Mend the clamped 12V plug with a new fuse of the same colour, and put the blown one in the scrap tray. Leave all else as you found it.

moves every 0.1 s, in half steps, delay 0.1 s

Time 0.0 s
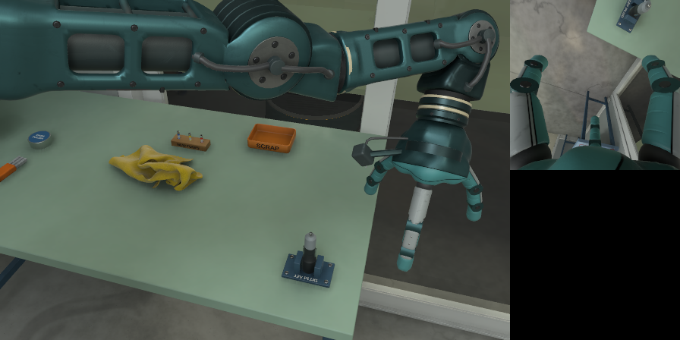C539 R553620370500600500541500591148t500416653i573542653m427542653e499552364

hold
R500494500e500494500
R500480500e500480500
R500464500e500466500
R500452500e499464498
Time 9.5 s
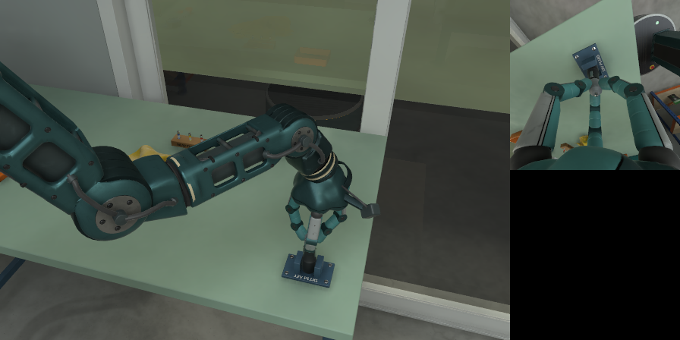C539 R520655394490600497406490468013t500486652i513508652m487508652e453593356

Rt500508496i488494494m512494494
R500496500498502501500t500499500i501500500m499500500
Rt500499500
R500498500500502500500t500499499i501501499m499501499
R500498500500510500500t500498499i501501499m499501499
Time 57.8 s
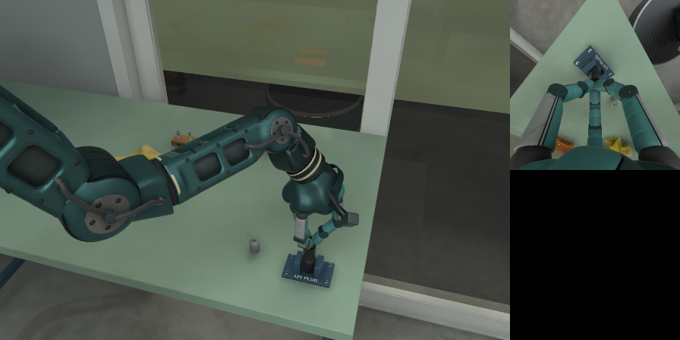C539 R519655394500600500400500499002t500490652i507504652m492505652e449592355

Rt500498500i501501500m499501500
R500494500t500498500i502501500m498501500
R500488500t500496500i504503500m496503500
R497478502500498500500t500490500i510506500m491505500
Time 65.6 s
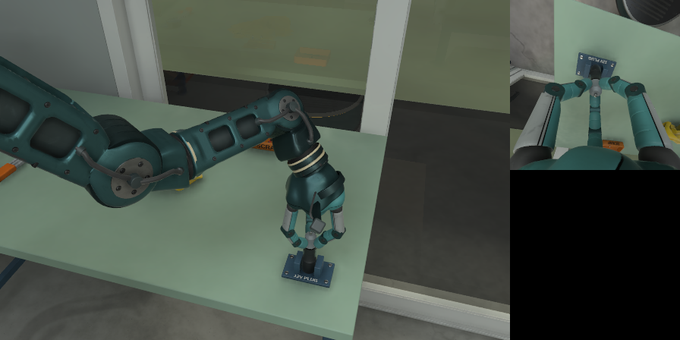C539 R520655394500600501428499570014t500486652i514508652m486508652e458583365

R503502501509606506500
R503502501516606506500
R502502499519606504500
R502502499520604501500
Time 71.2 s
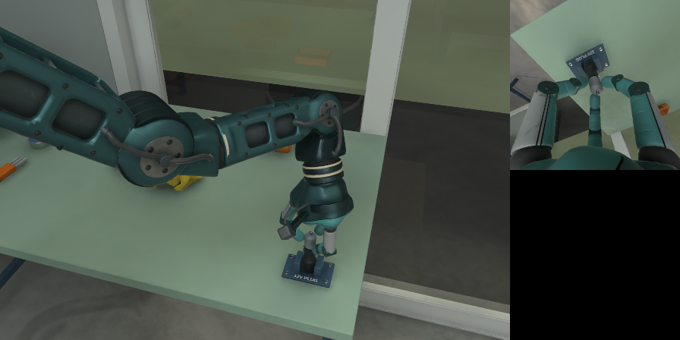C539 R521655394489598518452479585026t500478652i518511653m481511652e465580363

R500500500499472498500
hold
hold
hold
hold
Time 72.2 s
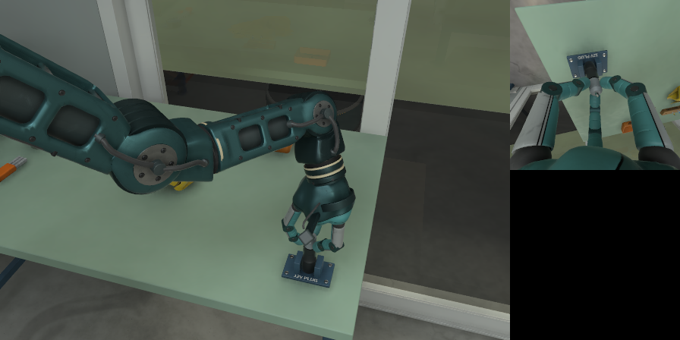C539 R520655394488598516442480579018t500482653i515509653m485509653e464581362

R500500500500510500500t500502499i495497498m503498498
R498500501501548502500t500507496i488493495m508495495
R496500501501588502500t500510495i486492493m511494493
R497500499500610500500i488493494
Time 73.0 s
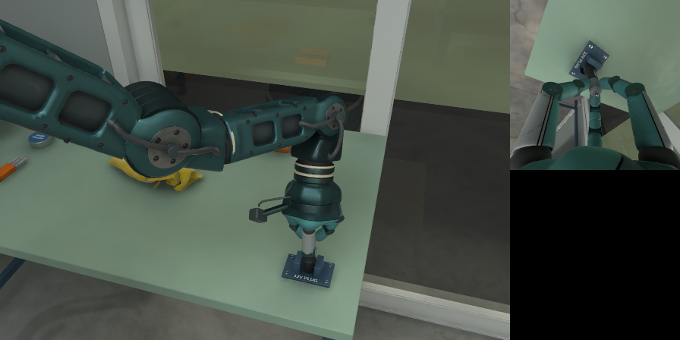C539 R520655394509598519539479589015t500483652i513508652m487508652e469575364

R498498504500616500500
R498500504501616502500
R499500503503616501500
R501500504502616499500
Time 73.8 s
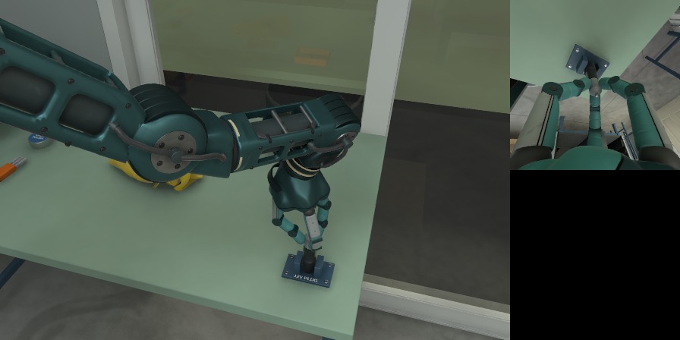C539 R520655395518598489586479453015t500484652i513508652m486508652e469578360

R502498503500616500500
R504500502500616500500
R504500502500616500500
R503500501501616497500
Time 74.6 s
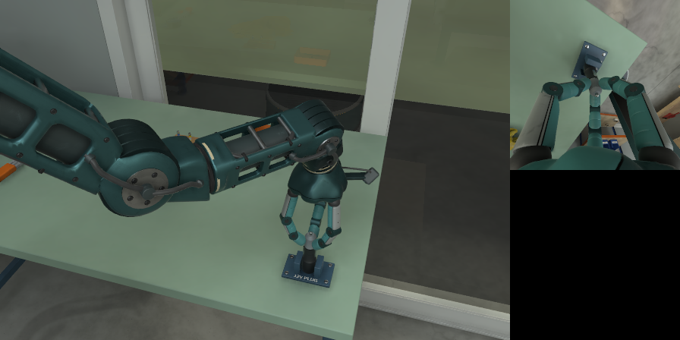C539 R520655395488598483446479419015t500484652i513508652m486508652e461585357

hold
R501498502500504500500
hold
Rt500509496i488492494m511493494
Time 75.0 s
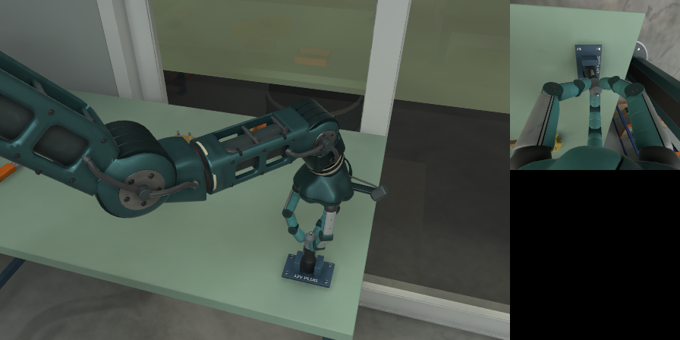C539 R520655395485598486429479432015t500484652i514508652m486508652e461585357

Rt500503499i496497498m504497498
Rt500499500i501500500m499500500
Rt500499500
R498500501500490500500t500498500i501501500m499501500
R496500501498452501500t500497499i501501499m499501499
R496500501498410501500t500497500i502501499m498501499
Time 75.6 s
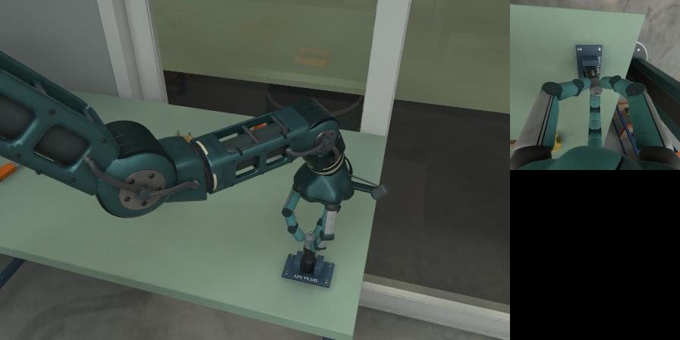C539 R520655395486598485433480428020t500482652i516509653m484509653e461585357

R496500501500388500500
R497500502501384502500i502501500
R497500499500384500500t500499500i502501500
R499500498500384500500t500499500
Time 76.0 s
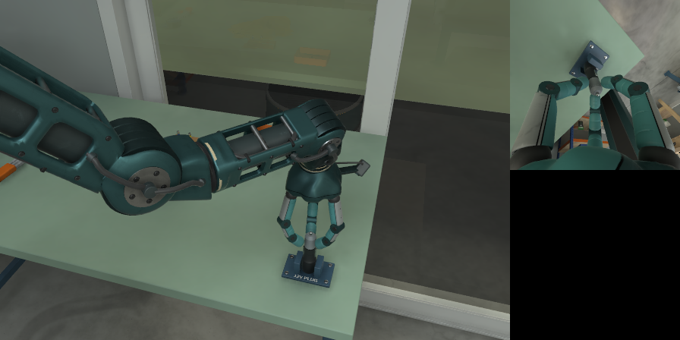C539 R520655395501598479503479402024t500480652i518510652m482510652e464583357

R499502498500384500500m499501500
R499500498501384502500
R499500498501384502500t500499500
R499500498500384500500
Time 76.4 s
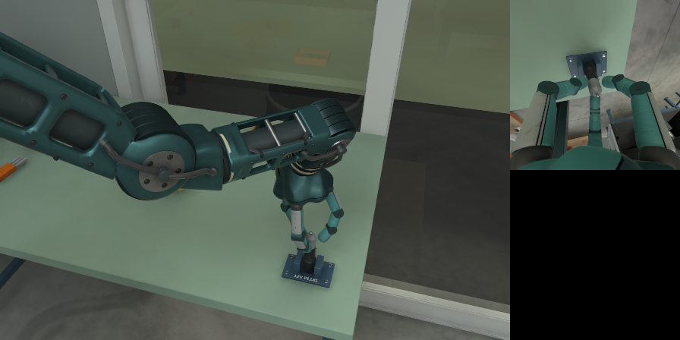C539 R520655395516598486574479436026t500479652i519511652m481511652e468578360

R499498498500384500500m500500501
R499498498498384501500
R501498497498384501500
R501500497500384500500
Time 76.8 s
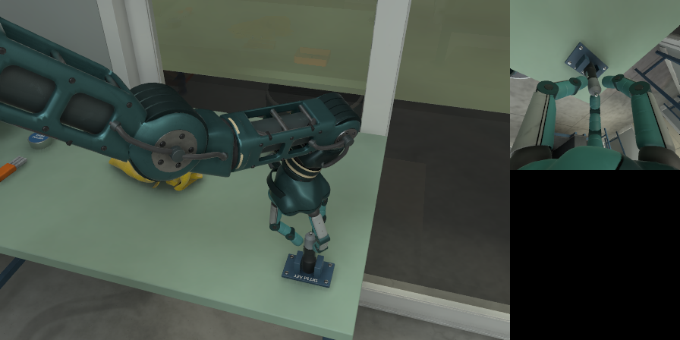C539 R520655394521598500598479502027t500478652i519511652m481511652e471575362

R499500498500384500500
R500500500500382500500
R502500499500382500500
R502500499500384500500
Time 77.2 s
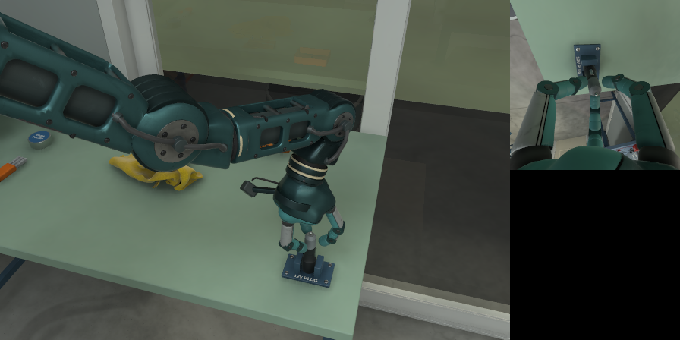C539 R520655394512598518556479580027t500478652i519511652m481511653e470575364

R502500499499384498500
R503500501499384498500
R501500502499384498500
R501500502500384500500
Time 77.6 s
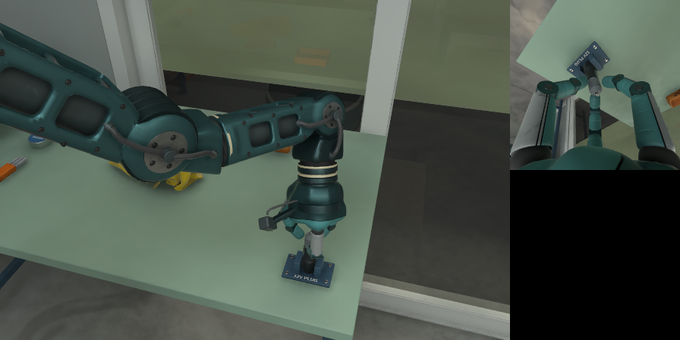C539 R520655394496598521479479595027t500478652i519511652m481511653e465579363

R501500502500384500500
R503500501499392498500
R503500501499430498500
hold
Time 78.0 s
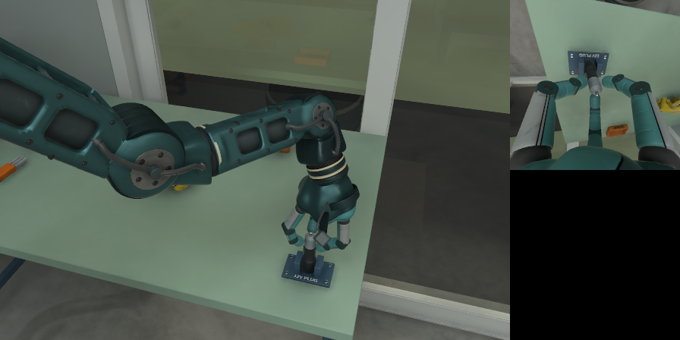C539 R520655394483598511418479553027t500478652i519511652m481511653e462583361

hold
hold
R497500499t500504501i496498501m505497500
hold
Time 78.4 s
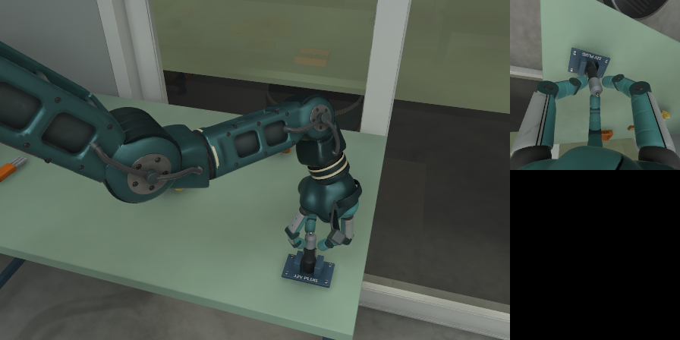C539 R520655394482598510415479549025t500479652i518511652m482510653e462583360

Rt500504500i496498500m505497500
R500500500500502500500t500506500i494497500m505497500
Rt500501499i494497499m501499499
R500500500500510500500t500503499i496498498m504497498
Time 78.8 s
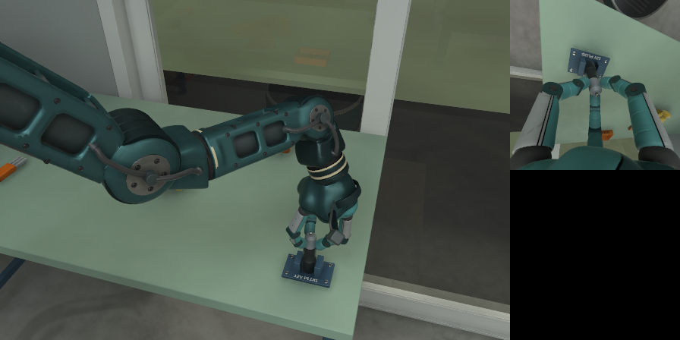C539 R520655394482598511416479550018t500482653i515509654m485508654e462583360

R497500499500546500500t500508496i490494494m511494494
R497500499500588500500t500510495i488493492m514492492
R497500499500612500500
R497500499500616500500t500510495
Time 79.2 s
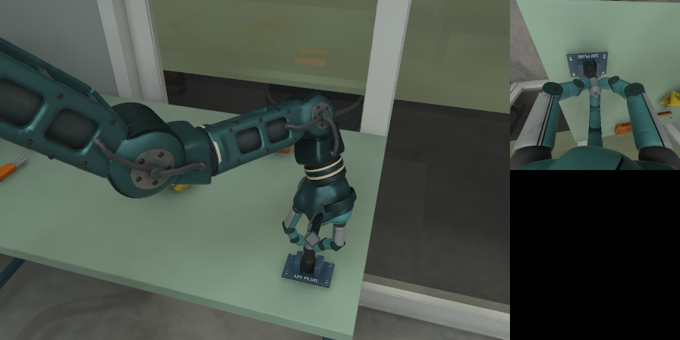C539 R520655394490598518452479585015t500483652i513508652m487508652e464581362

R497498499500616500500t500511495i487492493m514491492
R496498501500616500500t500512495i485492492m516491491
R496498501501616502500t500513494i485491491m517490490
R497498502501616502500
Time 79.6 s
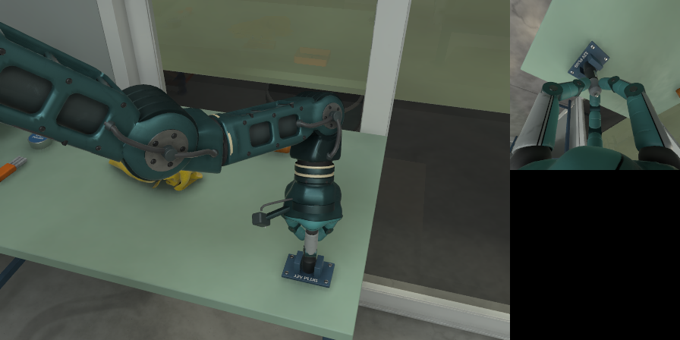C539 R520655394507598520530479593015t500483652i513508652m487508652e468576364

R497498502500616500500
R497498502500616500500
R498498504500616500500
R498498504501616502500
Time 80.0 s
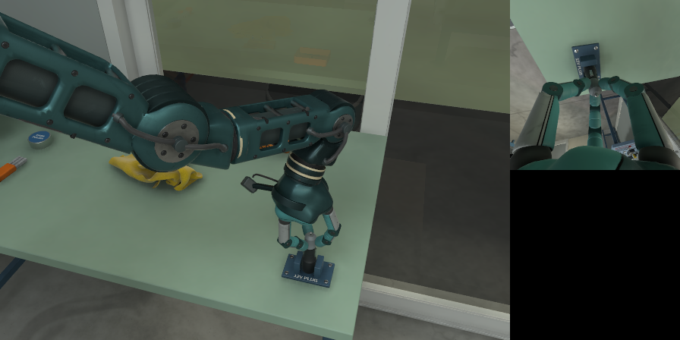C539 R520655394520598508589479540015t500484652i513508652m486508653e471574364

R498498504502616499500
R499498503502616499500
R501498504502616499500
R501500504503616501500
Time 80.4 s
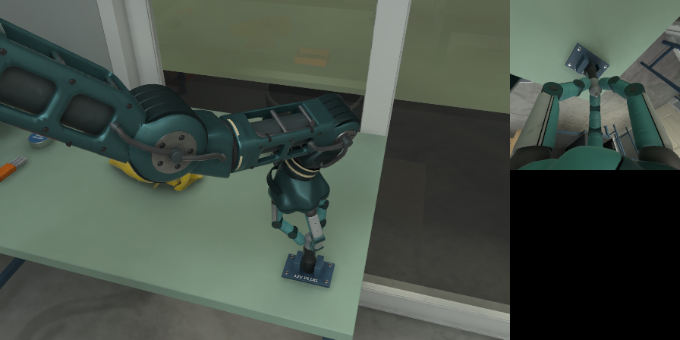C539 R520655395519598491590479462015t500484652i513508652m486508653e469577361

R501500504502616499500
R502498503500616500500
R502498503500616500500
R501500502502616499500
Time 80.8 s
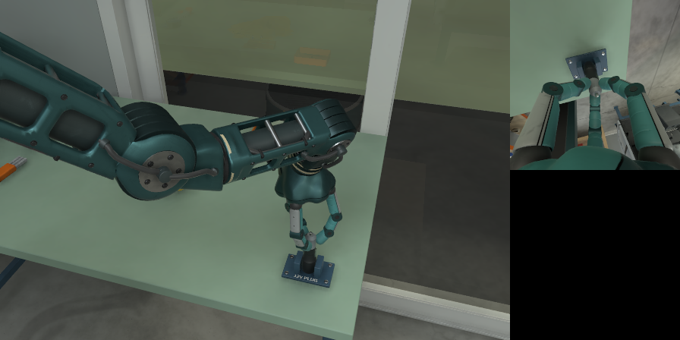C539 R520655395506598480533479408015t500484652i513508652m487508653e466581358

R503500501501616497500
R503498501499616498500
R502498499499616498500
R502500499499608498500
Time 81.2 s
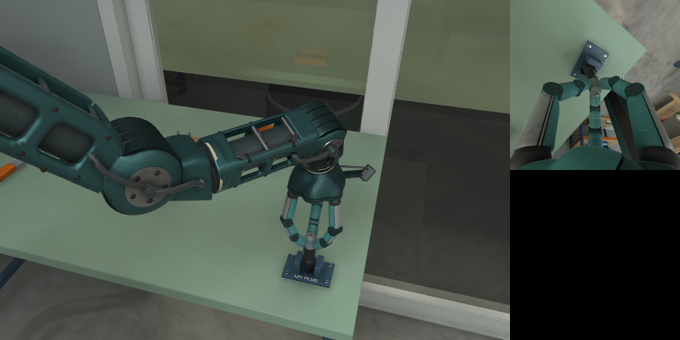C539 R520655395489598482454479414015t500484652i514508652m487508652e462584357

R501500502499570498500
R501498502499528498500
hold
hold
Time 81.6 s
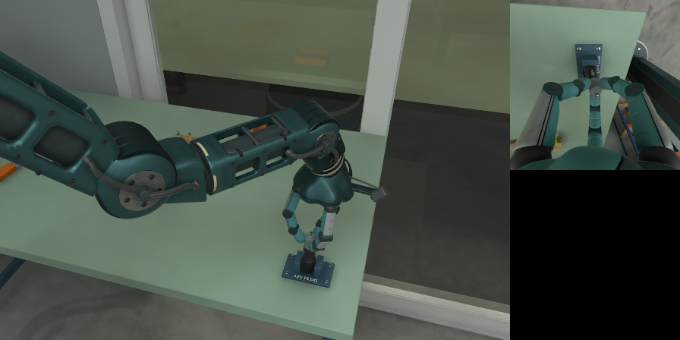C539 R520655395484598486429479432015t500484652i514508652m487508652e461585357

Rt500509496i487493494m513492493
R498498501t500503499i496498498m504497498
Rt500499500i501500500m499500500
R500500500497490499500t500499500m499501500
R498500501497450499500t500498499i501500499m498501499
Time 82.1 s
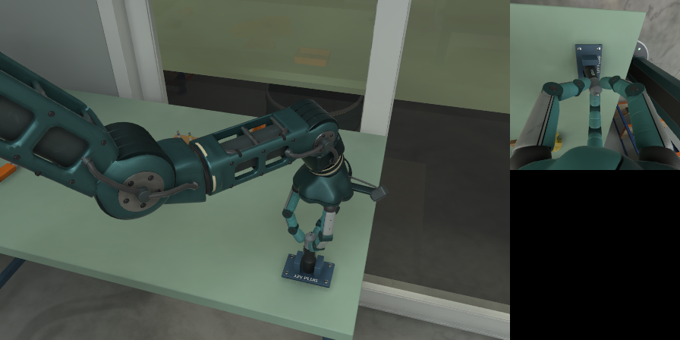C539 R520655395485598486430480432018t500483652i516509653m486508653e461585357

R496500501498410501500t500498499i501501499m498501499
R497500499500388500500t500496500i502501499m497502500
R497500499500384500500t500498500i502501499
R499500498500382500500
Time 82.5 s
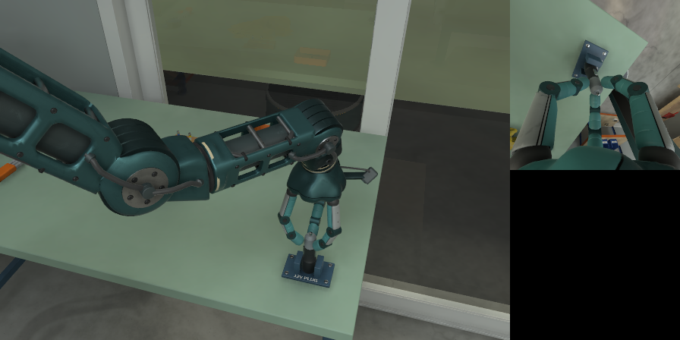C539 R519655395496598479483479404023t500480652i518510652m483510652e463584357

R499500498500384500500m498501500
R499500498501384502500i500500501
R499500498501384502500t500499501
R499498498500384500500
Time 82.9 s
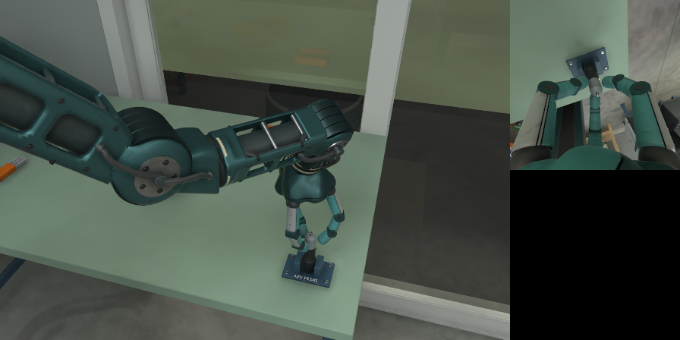C539 R519655395511598482551479417026t500479652i519511652m482511652e466581358

R498500497500384500500
R499500498500382500500
R501500497498384501500
R501498497498384501500
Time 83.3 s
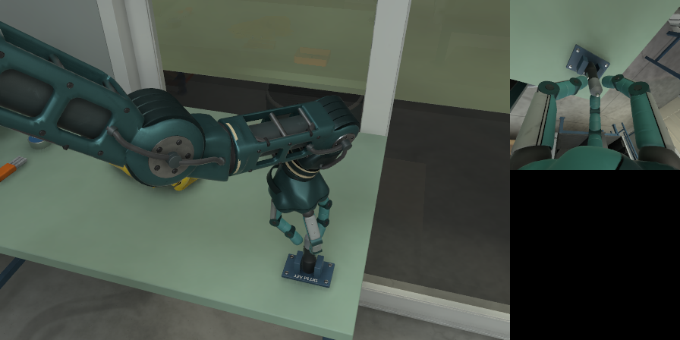C539 R519655394521598499597479492027t500478653i519511653m481511652e471575362

R501498497500384500500
R500500500500384500500
R500500500500384500500
R502498499500384500500
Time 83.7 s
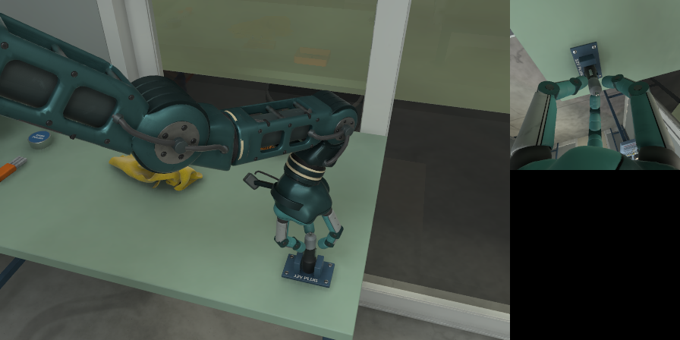C539 R520655394516598514572479566027t500478653i518511653m481511652e470574364

R502500499500384500500
R503500501499382498500
R501500502499382498500
R500500500499384498500
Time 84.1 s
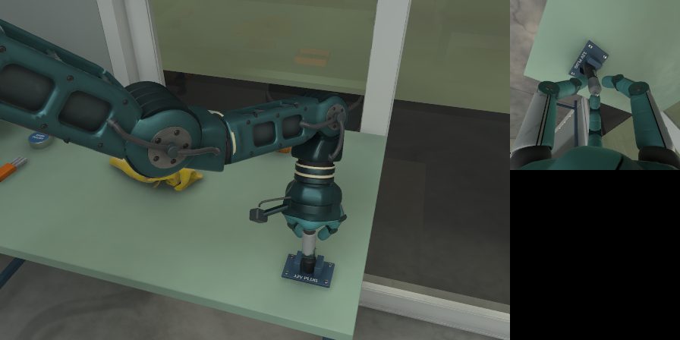C539 R520655394500598521499479598027t500478653i518511653m481511652e466578363

R501500502500384500500
R501500502500384500500
R503500501499392498500
R502500499499430498500
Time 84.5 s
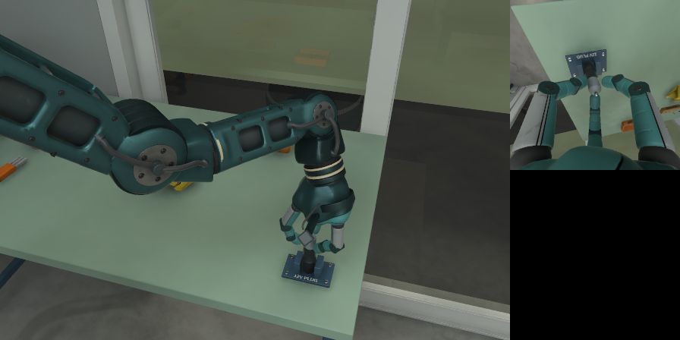C539 R520655394484598515428479566027t500478653i518511653m481511652e462582361

R500500500500472500500
hold
hold
Rt500503500i497498500m502499500
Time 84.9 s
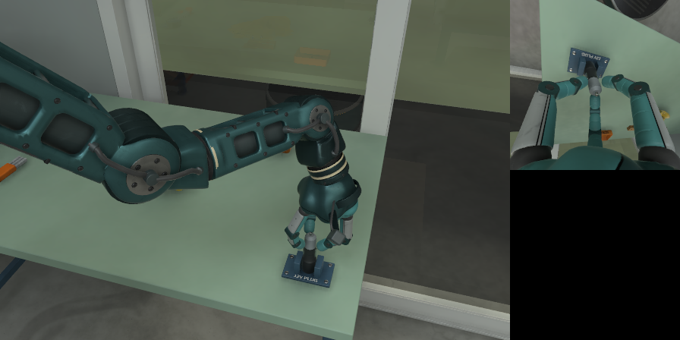C539 R520655394482598511415479549027t500478653i518511653m481511652e462583360

R499500498500502500500t500506500i495497500m504498500
hold
R500500500500502500500t500506500i495497500m504497500
Rt500500499i499499499m504497500
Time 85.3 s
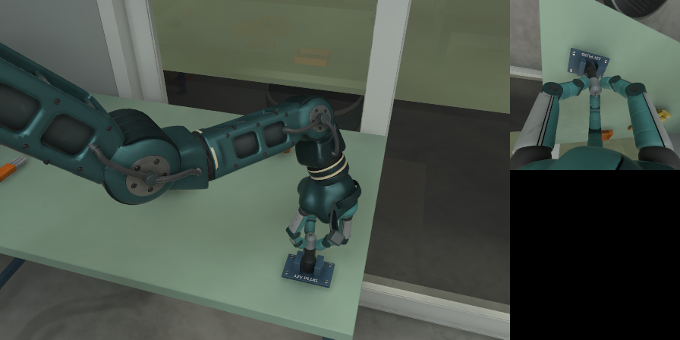C539 R520655394482598511416479550018t500483653i515509653m484509653e462583360

R498500501500510500500t500502499i498499499m501500500
R497502499500546500500t500514493i483490490m514492491
R497502499500588500500t500525487i471483480m526485481
R497500499500612500500t500525486i471483479m526485480
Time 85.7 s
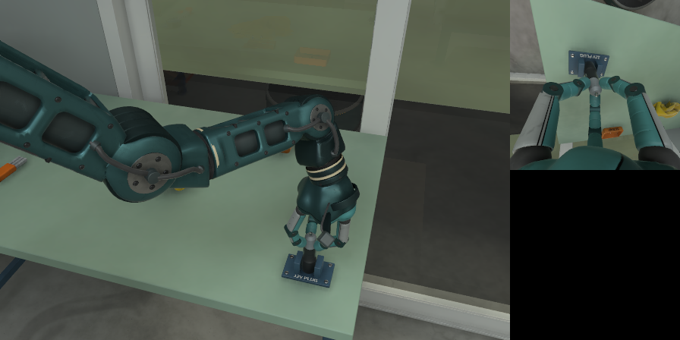C539 R520655394486598516435479573015t500484652i513508652m486508652e463582361

R497500499498616501500t500525486i471483478m527484480
R496500501498616501500t500527483i468481474m530482476
R496498501500616500500t500529481i465480470m533481473
R497498502500618500500t500531480i464479468m534480471
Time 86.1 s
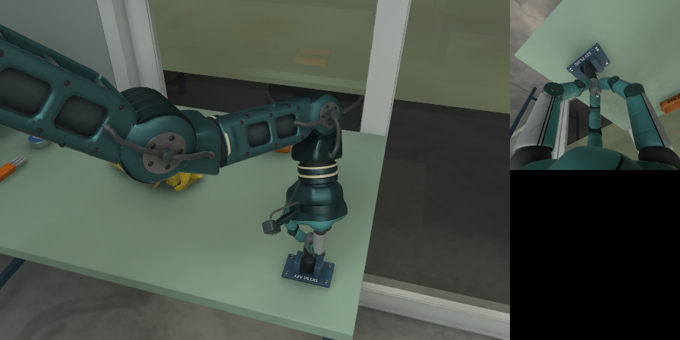C539 R520656394503598520510479597014t500485652i513507652m487508651e467577364

R497498502501616502500
R497498502503616501500
R498498504502616499500
R498498504500618500500
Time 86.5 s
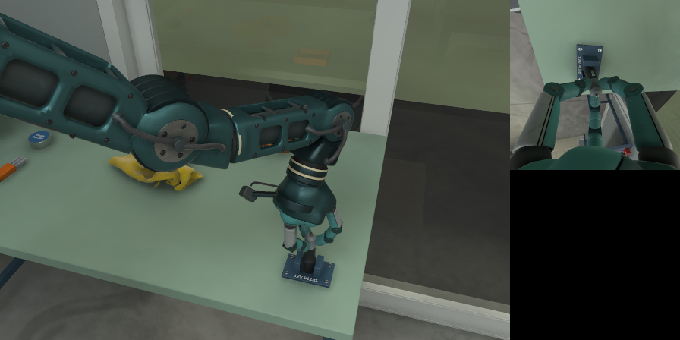C539 R519656394517598512579479558013t500485652i513507652m487508651e470574364

R499498503500616500500
R501498504500616500500
R501498504502616499500
R502498503502616499500
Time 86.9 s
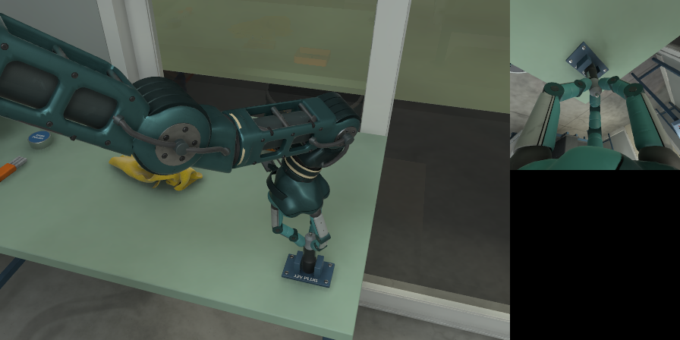C539 R519656395520598495596479481013t500485652i513507652m487508651e471575362

R502498503502616499500
R501500502502616499500
R501500502500618500500
R503498501500616500500t500525485i469482476m529483477
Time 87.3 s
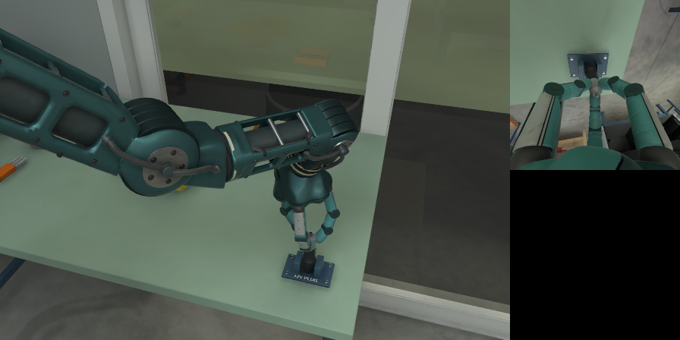C539 R520656395510598482551480416013t500485652i513507652m487508651e467580358

R503500501499616498500i470482476m529483478
R502500499499616498500t500527484i467480473m532481474
R501500497499618498500t500529481i464479468m535480469
R501500497500618500500
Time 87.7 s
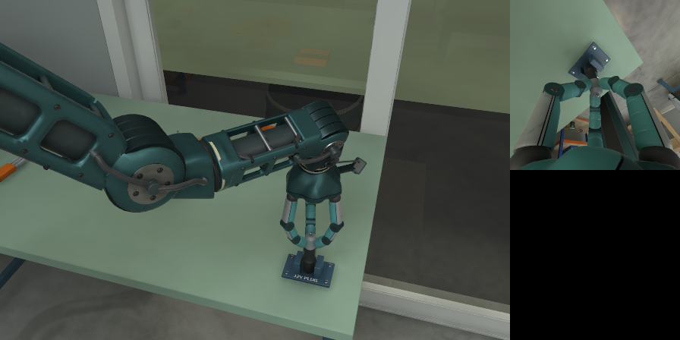C539 R520655395494598480473480406013t500488651i513507652m485509652e463584357

R497500495500610500500t500525483m537479468
R493500493500572500500t500523485m539478467
Rt500518489i464480469m539478468
R487500495i464481469m540478467
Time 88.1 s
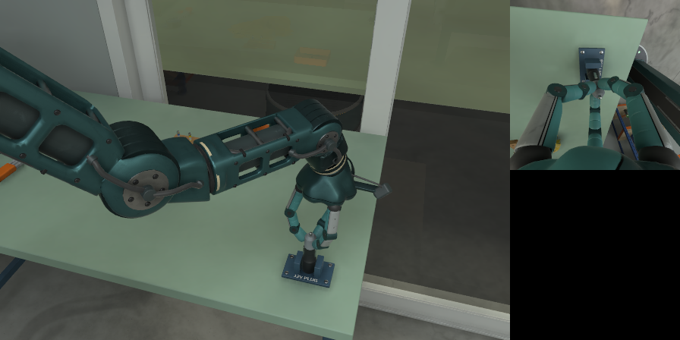C539 R522655395486598487430481431011t500493649i512507652m483510653e461585357

R488500496497502502500i464481469m540478467
R488502496i464482469m540478466
Ri464482469m540479466
Rt500514492i471486479m533483477
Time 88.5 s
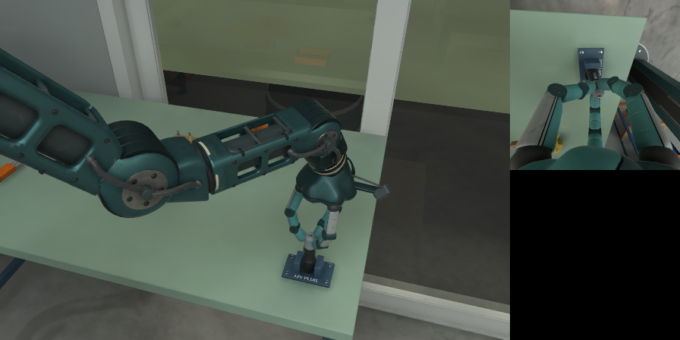C539 R522655395486598487429481432011t500492649i512507652m483510653e461585357

Rt500505497i489495494m513494494
Rt500499500i501500500m500500501
Rt500499500m499500500
R488502496498498504500t500499500i501500500m499501500
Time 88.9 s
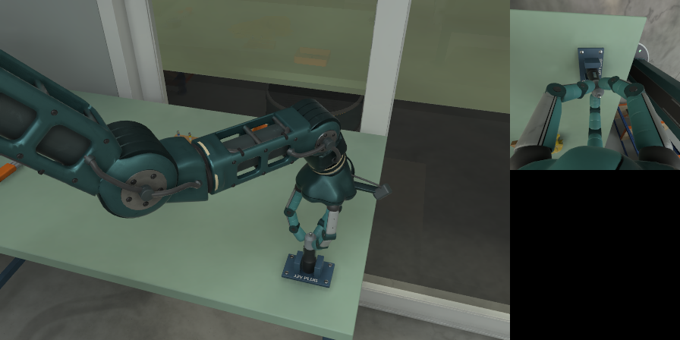C539 R521655395486598487429481432016t500490650i514508653m482511654e461585357

Rt500499499i501500499m498501499
Rt500494500i504502499m495503499
R491498497498498501500t500485501i510506499m492505499
R493488497t500479502i514508499m492505499
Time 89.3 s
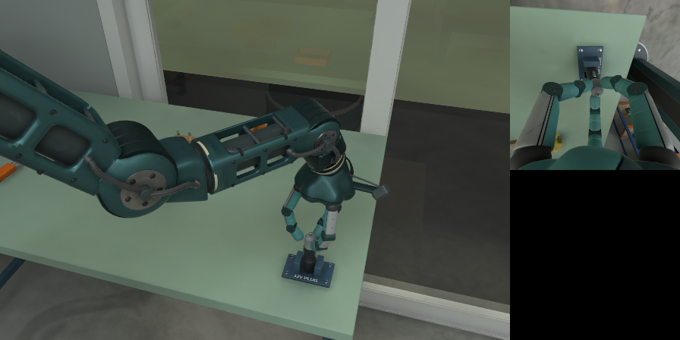C539 R520655395485598486430480432023t500485650i517510652m479512653e461585357

R496474498t500484502i509505500m496503500
R495462496498498501500t500494501
R487448492498496501500i500500501
R478438486500492500500
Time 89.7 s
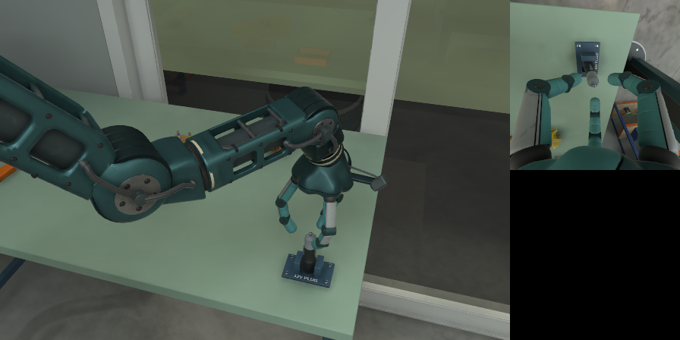C539 R519647394486598485431480431046t500468652i527516652m473516653e459587356

R463436477500486500500
R451436471498482501500t500501500
R449442467498480501500
R454452471499482503500
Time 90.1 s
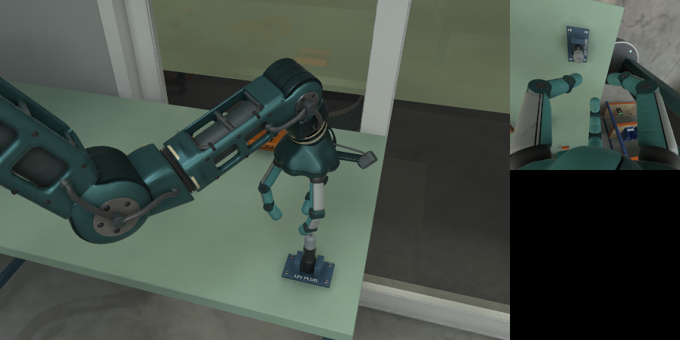C539 R510634389488598484439480423045t500469652i527516653m473516653e452592351

R465466478499488503500
R478480486499492503500
R491490494
R497498499498498501500
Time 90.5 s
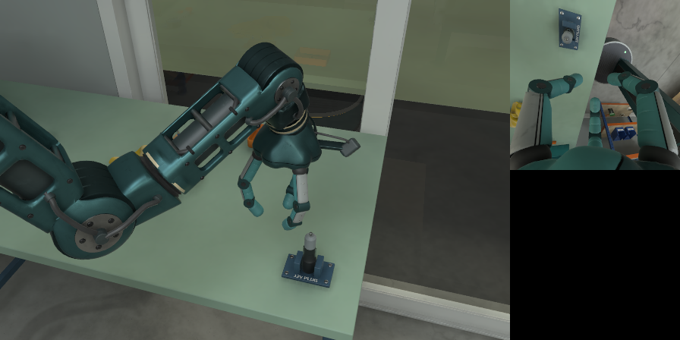C539 R505629385488598484445480419045t500469652i527516653m473516653e449593349

R500500500
hold
hold
hold
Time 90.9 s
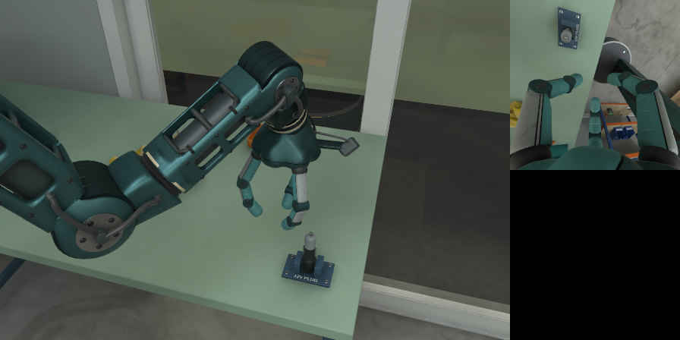C539 R505629385488598483445479419045t500469652i527516653m473516653e449593349

hold
hold
hold
hold
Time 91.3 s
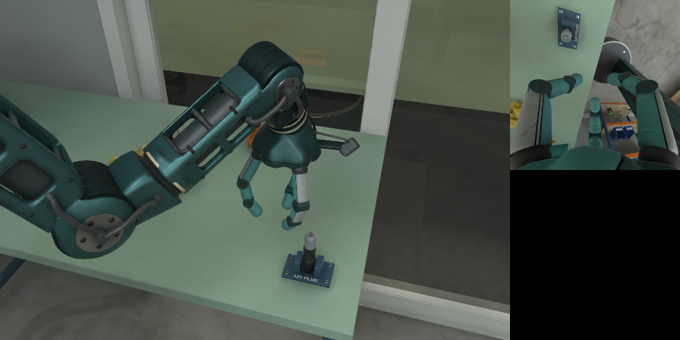C539 R505629385488598483445479419045t500469652i527516653m473516653e449593349

hold
hold
hold
hold
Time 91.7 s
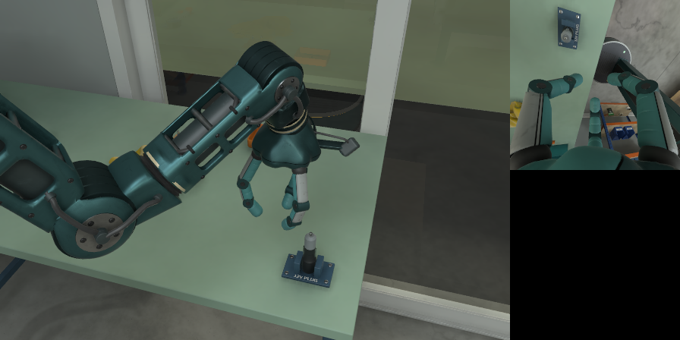C539 R505629385488598483445479419045t500469652i527516653m473516653e449593349

done
